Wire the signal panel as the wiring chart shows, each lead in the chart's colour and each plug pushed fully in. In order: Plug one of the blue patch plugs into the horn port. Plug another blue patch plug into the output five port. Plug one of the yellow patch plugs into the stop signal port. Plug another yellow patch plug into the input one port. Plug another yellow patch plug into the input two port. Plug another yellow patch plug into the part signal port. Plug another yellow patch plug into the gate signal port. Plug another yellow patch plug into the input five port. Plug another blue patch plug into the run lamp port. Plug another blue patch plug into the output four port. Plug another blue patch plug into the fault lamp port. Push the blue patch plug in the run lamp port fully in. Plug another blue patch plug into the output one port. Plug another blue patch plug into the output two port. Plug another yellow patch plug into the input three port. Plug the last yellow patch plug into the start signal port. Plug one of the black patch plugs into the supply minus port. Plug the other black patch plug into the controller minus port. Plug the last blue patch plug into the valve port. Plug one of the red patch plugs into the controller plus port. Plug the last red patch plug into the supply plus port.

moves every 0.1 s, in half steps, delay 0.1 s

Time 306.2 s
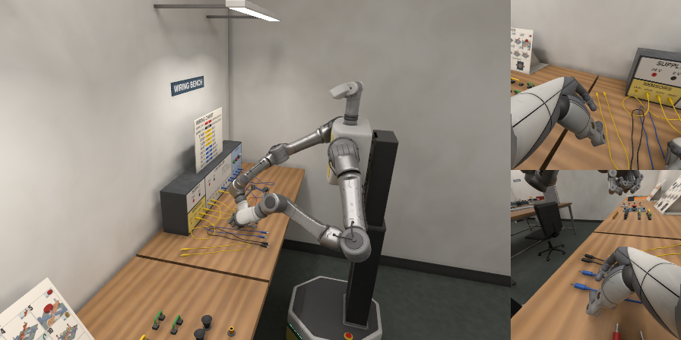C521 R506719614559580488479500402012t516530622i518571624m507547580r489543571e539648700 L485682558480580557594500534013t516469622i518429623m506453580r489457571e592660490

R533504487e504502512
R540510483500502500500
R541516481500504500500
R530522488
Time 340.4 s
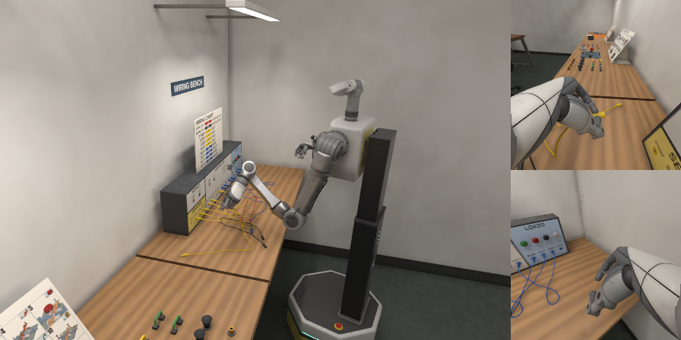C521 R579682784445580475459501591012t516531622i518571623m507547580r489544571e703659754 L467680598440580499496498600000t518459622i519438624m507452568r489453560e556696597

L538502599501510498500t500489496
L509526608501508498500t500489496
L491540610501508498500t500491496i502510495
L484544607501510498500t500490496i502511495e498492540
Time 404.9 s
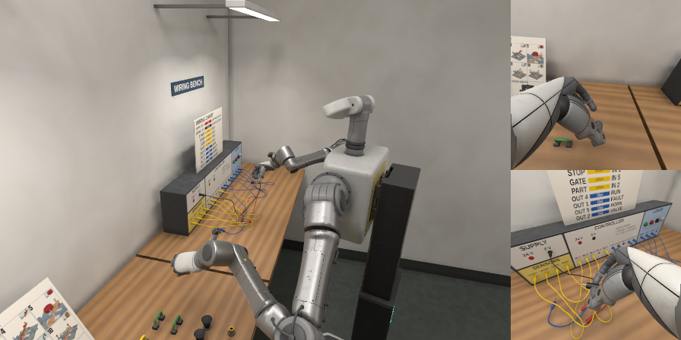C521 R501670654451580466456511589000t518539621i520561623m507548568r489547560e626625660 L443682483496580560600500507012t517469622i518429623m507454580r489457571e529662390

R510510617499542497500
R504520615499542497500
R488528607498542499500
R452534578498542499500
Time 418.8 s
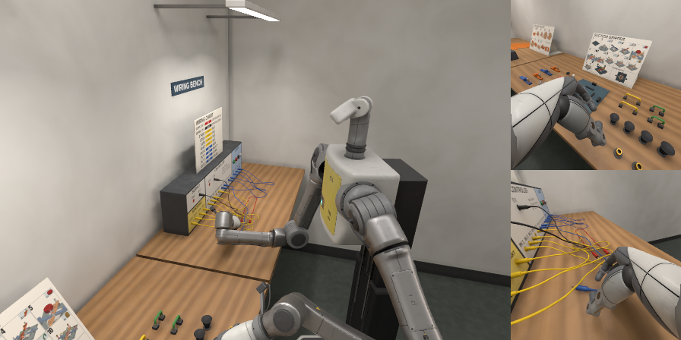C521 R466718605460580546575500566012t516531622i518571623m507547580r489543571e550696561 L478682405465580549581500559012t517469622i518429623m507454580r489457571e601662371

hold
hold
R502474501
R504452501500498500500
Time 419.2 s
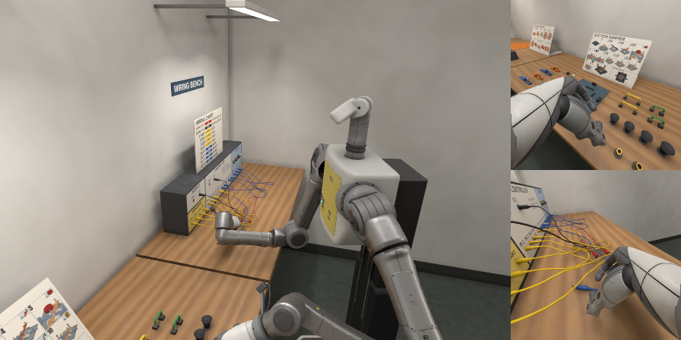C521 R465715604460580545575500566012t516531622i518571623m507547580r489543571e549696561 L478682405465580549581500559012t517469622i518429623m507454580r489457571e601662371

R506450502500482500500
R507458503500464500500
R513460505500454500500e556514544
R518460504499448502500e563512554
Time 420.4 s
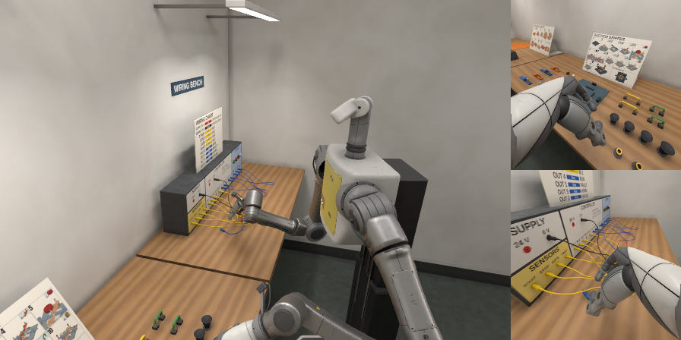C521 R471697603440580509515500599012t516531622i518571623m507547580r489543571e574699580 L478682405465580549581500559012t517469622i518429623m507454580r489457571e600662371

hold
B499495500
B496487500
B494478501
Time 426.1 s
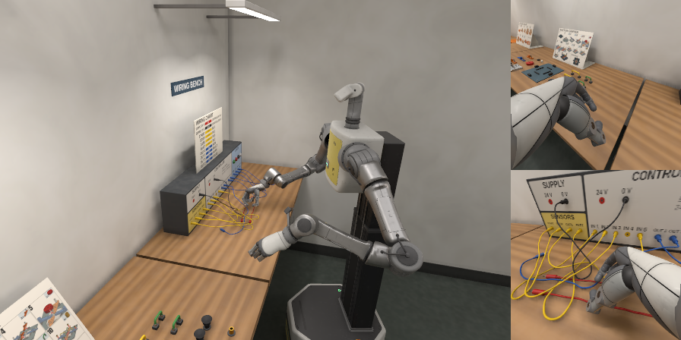C521 R496719666487580441402500522007t517534622i518568623m507547580r489543571e605676730 L505682506465580549581500559012t517469622i518429623m507454580r489457571e627662472

R489518466t500501500i500499500m500500501r500500501
R493520478t500502500i500499500m500500501r500500501
R498522493t500505499i501495499m500500499r500500499
R503520499t500500501i500500501m500501500r500500499
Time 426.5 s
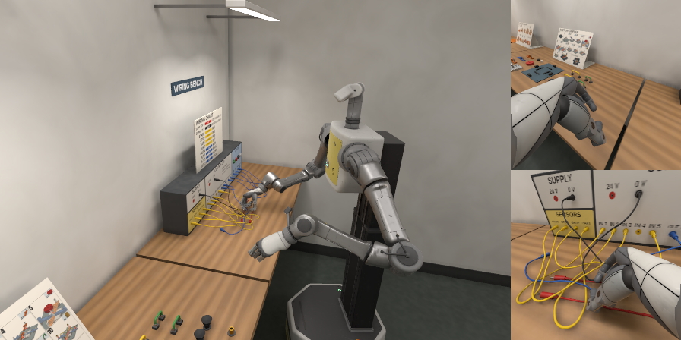C521 R493724660487579441402500522005t517536622i518567623m507547580r489543572e603681725 L505682506465580549581500559012t517469622i518429623m507454580r489457571e627662472

R502518501t500504499i500496499m500500499r500500499
R502512501t500498501i500501501m500500501r500500501
Rt500499500
R502502501t500498500
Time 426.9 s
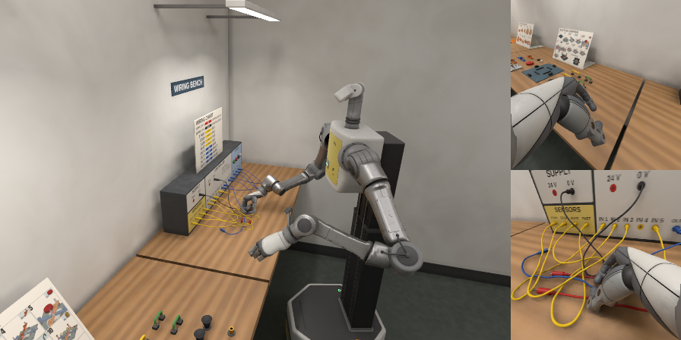C521 R493727660487579441402500522001t518538622i519564624m507547580r489543571e604682724 L505682506465580549581500559012t517469622i518429623m507454580r489457571e627662472

Rt500501500i500498500
Rt500504501i500495500
hold
Rt501504500i501495500
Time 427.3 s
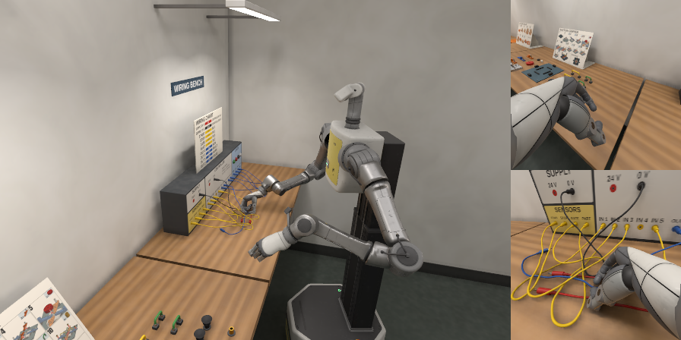C521 R493727660486579441402500522000t518540623i519560624m507547580r489543571e604682724 L505682506465580549581500559012t517469622i518429623m507454580r489457571e627662472

Rt501505500i501495500
Rt501505500i500495500
Rt501505500i500495499
Rt501505500i501495499
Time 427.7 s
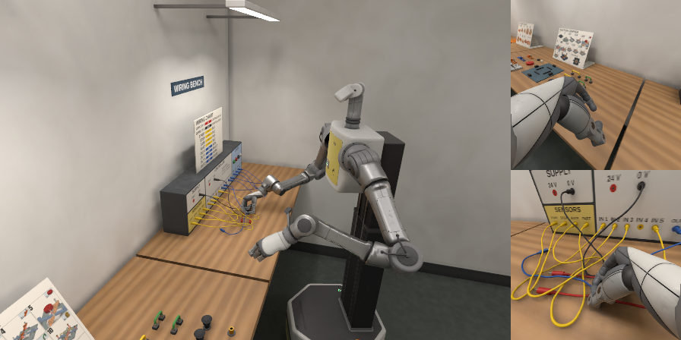C521 R493727660486579441402500522000t518543623i519557625m507547580r489544572e604682724 L505682506465580549581500559012t517469622i518429623m507454580r489457571e627662472

Rt501504498i501496498
Rt501509496i501492495m500500498r500500498
Rt501513494i502487492m500500496r500500497
Rt502514494i503487492r500500497
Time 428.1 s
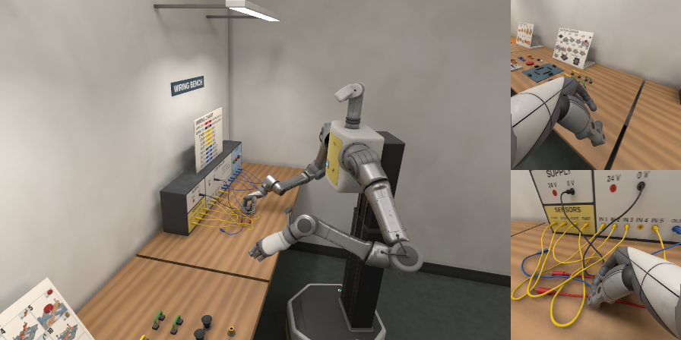C521 R493727659487579441402500522000t518543623i520556624m507547578r489544570e604682724 L505682506465580549581500559012t517469622i518429623m507454580r489457571e627662472

Rt502514494m500500497r500500497
Rt501514494m500500497r500500497
Rt502514494m500500497r500500497
R502498501t502514494m500500497r500500497
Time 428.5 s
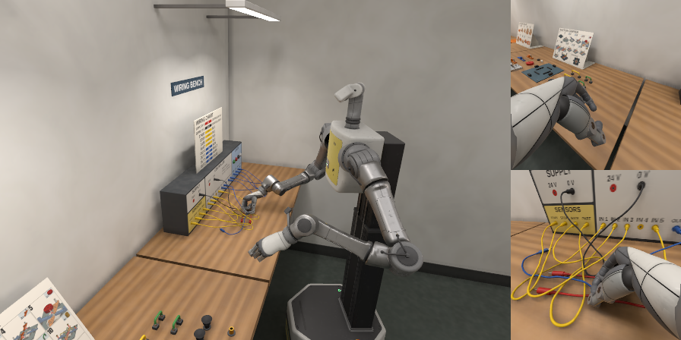C521 R493727659487579441402500522000t518543623i520556624m507547574r489544566e604682724 L505682506465580549581500559012t517469622i518429623m507454580r489457571e627662472

R501492503t502514494m500500497r500501497
R505486508t501513495i502489494m500500497r500501497
R511482517t501509497i502492496m500500497r500501497
R520482531500498500500t501507498i501494497m500501497r500501498e512470537
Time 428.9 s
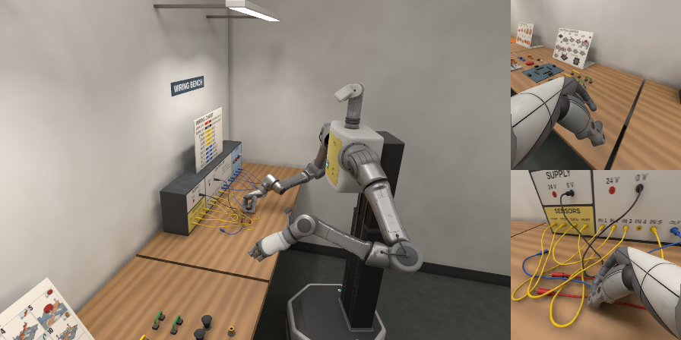C521 R495724662487580441402500522000t518544623i520556624m507547570r489545562e605680726 L505682506465580549581500559012t517469622i518429623m507454580r489457571e627662472

R527484547r500501499e519458547
R532488552500496500500t501507497
R531492554t501507497r500501500
R531494554500498500500t501507497
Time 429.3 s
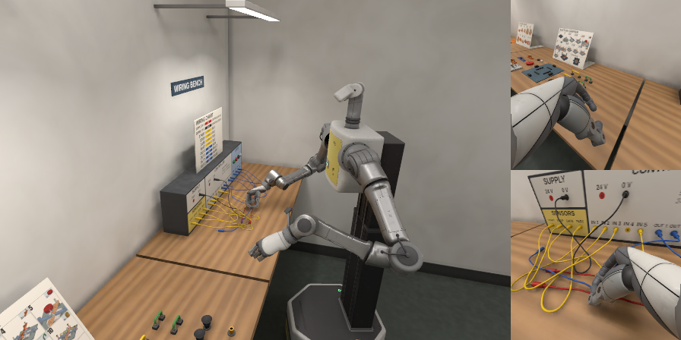C521 R501722672488580441402500520000t518544623i519556624m507548568r489546561e610671736 L505682506465580549581500559012t517469622i518429623m507454580r489457571e627662472

R529494554500496500500t501507497
R529494554t501507497
R527494555500498500500t501507497
R526494557500496500500t501507497
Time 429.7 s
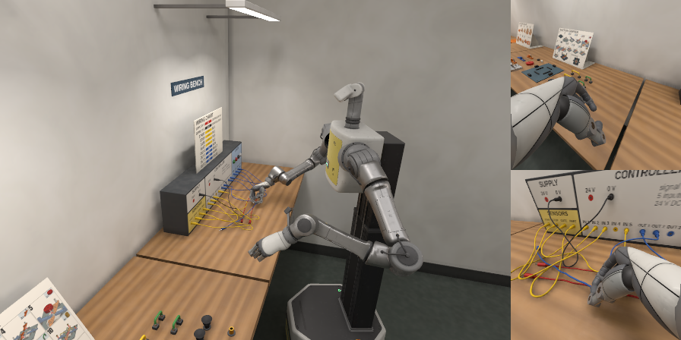C521 R507721685489580441402500518000t518543623i519556624m507548568r489546561e616660744 L505682506465580549581500559012t517469622i518429623m507454580r489457571e627662472

R524494556t501507497
R516494538t501507497
Rt501507497
Rt501507497
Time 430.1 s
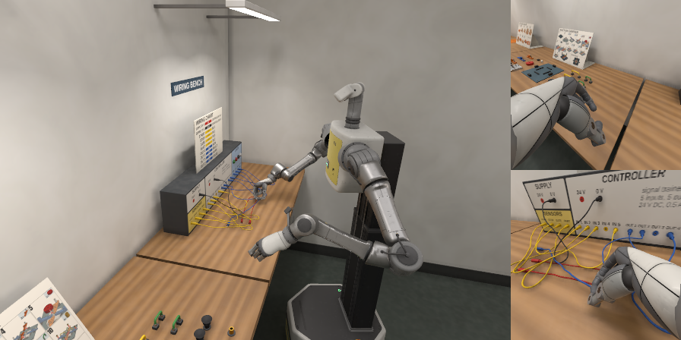C521 R510720692490580441401500517000t518543623i519556624m507548568r489546561e618652749 L505682506465580549581500559012t517469622i518429623m507454580r489457571e627662472

Rt501507497
Rt501507497
Rt501507497
R505498510t501507497
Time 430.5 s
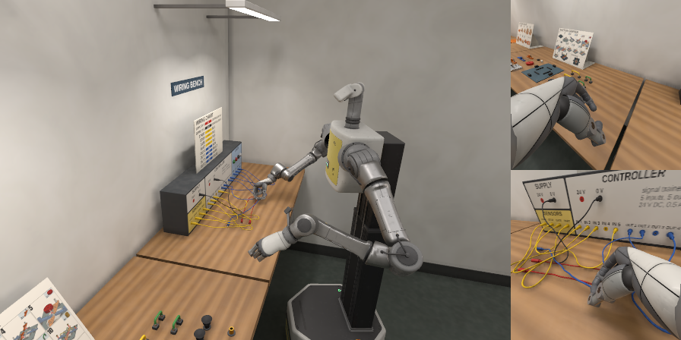C521 R510720692490580441401500517000t518543623i519556624m507548568r489546561e617652749 L505682506465580549581500559012t517469622i518429623m507454580r489457571e627662472

R513496533500498500500t501507497
R520494550500496500500t501507497
R524494556t501507497
R523492558500498500500t501507497
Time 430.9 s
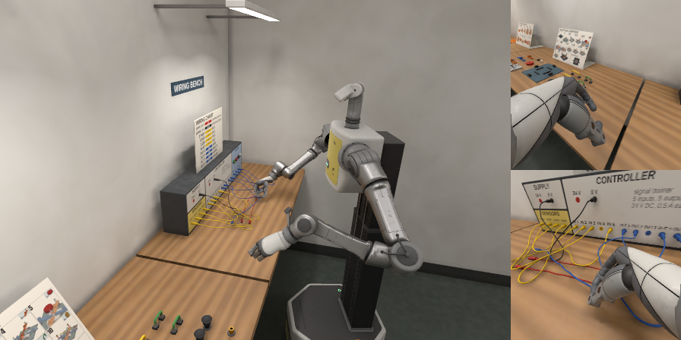C521 R514719703491580440401500515000t518543623i519556624m507548568r489546561e618642754 L505682506465580549581500559012t517469622i518429623m507454580r489457571e627662472

R521492557500496500500t501507497
R519494556t501507497
R517494558500498500500t501507497
R514494559500496500500t501507497
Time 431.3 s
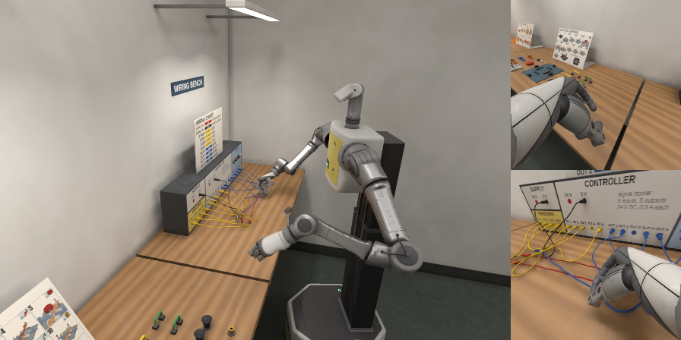C521 R518718714492580440401500513000t518543623i519556624m507548568r489546561e616628759 L505682506465580549581500559012t517469622i518429623m507454580r489457571e627662472

R509496561t501507497
R503498561500498500500t501509497i502493496
R498498561500498500500t501510496i502491495
R495496560500496500500t501511495i502490494r500500499
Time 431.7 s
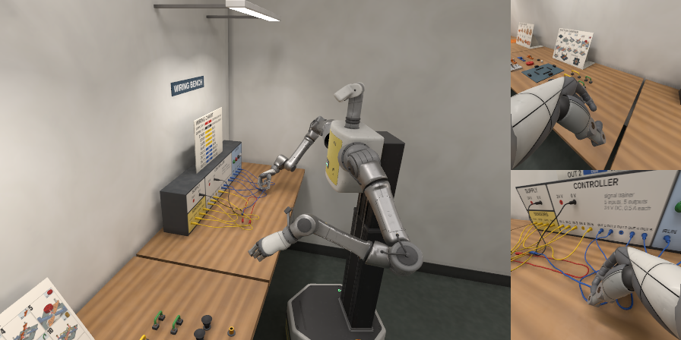C521 R518718728493580440401500511000t519544623i520556624m507548568r489546561e607617762 L505682506465580548581500559012t517469622i518429623m507454580r489457571e627662472

R493498559t501512495i501489494
R493498559501498498500t502513494i502488493
R493498559501498498500t501512494
R492498561500496500500t502513494
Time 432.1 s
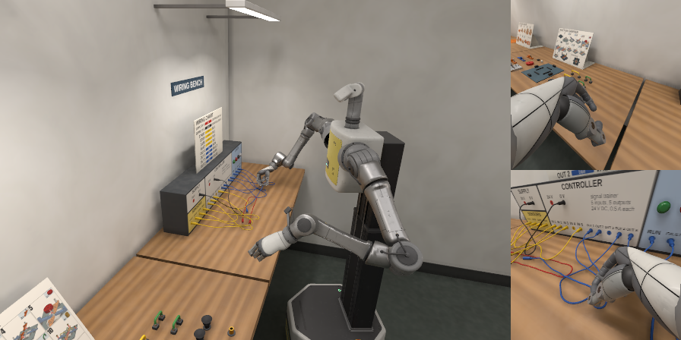C521 R516717741495580440400500509000t518544623i520555624m507548568r489546560e600613762 L505682506465580548581500559012t517469622i518429623m507454580r489457571e627662472

R493500559t502514494i503488492
R491498559500498500500t501513494i502489493
R491498559502498501500t502514494i503488492
R493498553502498501500t502514494
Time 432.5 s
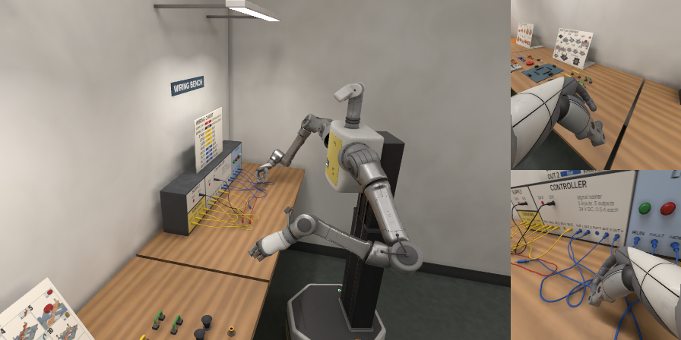C521 R514718756496580440400500506000t519544623i520555624m507548568r489546560e595616761 L505682506465580548581500559012t517469622i518429623m507454580r489457571e627662472

R495498541500498500500t501513494
R497498526t501513494i502489493m500501499
R499498515t501509496i502492496
R502498507t501507497i500494497
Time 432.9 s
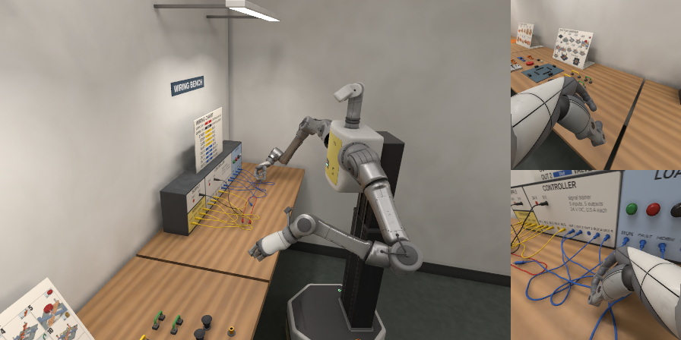C521 R513718762497579439400500505000t519545622i525554624m507549567r489546560e592619761 L505682506465580548581500559012t517469622i518429623m507454580r489457571e627662472

R501498503t501507497i497494496
Rt501509496i499492495m500500501
Rt501510496i500490495
Rt501510496i501491495m500499501
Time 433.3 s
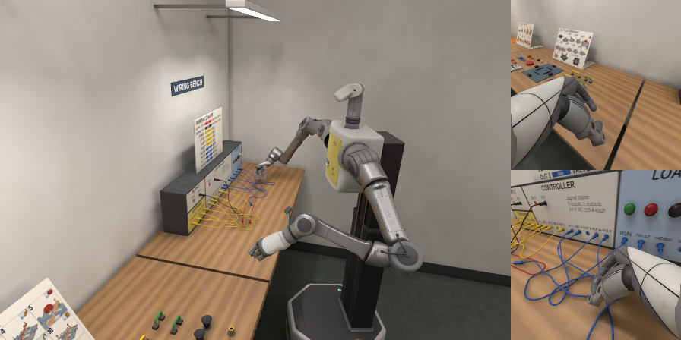C521 R513718762497580440400500505000t519544623i520555624m507548568r489546560e592619761 L505682506465580548581500559012t517469622i518429623m507454580r489457571e627662472

Rt501511496i502490495r500500501
Rt501510496i502491495
R503496497t501510496m500500501
Rt501509496i501492495m500500502r500499501
Rt501509496r500499501
Rt501510496i502491495
